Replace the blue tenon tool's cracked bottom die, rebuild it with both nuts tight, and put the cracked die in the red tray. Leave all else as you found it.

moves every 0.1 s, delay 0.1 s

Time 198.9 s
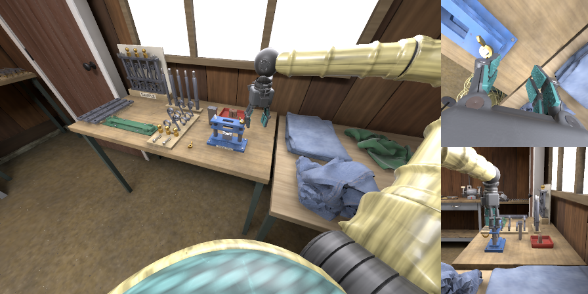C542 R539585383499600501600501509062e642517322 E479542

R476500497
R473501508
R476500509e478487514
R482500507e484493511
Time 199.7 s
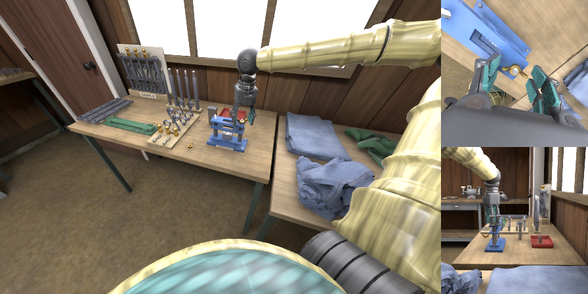C542 R525585389500600500600500509062e629508330 E479542

hold
hold
hold
hold
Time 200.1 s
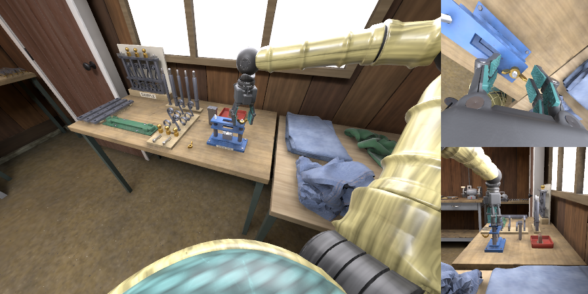C542 R525585390499600500600501509062e628508331 E479542

R500486500
R497475500500498500500
R486476498500493500500
R474486498500487500500e481491510
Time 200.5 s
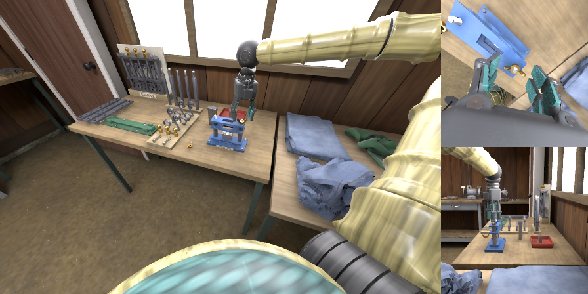C542 R524579390499600500599501511062e627506330 E479542

R459496499500479499500e470491519
R448500498500473500500e460490523
R443501497500471500500e456490524
R443501496501470500500e456494524
